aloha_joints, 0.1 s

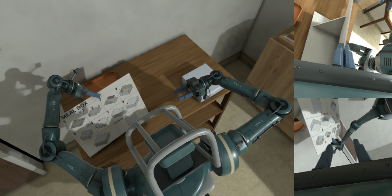R joints 116 79 -117 113 -4 60 111, 377 -178 254, -5 99 -16, -94 1 33, 50. L joints 93 46 -69 66 -49 100 -26, 515 211 270, -16 -73 -66, -82 -28 50, 3. Torso joints 301. Base. Camera -115 83 1075, 54 -11 -83, -31 -95 -8
[1.632, 0.797, -1.206, 1.157, -0.850, 1.739, -0.458, 0.02, 2.033, 1.374, -2.049, 1.972, -0.077, 1.041, 1.939, 0.46, 0.301, 0.000, 0.000, 0.000]

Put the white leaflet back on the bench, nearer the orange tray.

[1.630, 0.731, -1.208, 1.085, -0.849, 1.775, -0.511, 0.00, 2.033, 1.375, -2.049, 1.973, -0.077, 1.041, 1.939, 0.46, 0.301, 0.000, 0.000, 0.000]
